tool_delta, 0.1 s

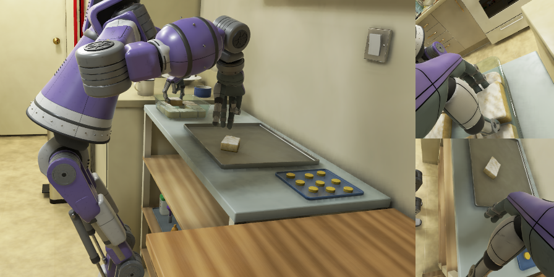R 53 263 1015, -7 97 -25, 27 26 93, 96, tips 15 -12 123, 23 106 124, 6 106 125, -10 40 66. L -123 386 1872, 0 100 0, 82 0 57, 53, tips 15 -12 124, 24 -80 125, 6 -80 125, -10 -43 55. Base. Camera 441, 2 29 96, 100 -7 0

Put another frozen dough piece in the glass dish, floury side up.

R500500500t500500500i499500500m500500500r500500500 L500500507500500500485t501486498i499508499m500508498r500500500
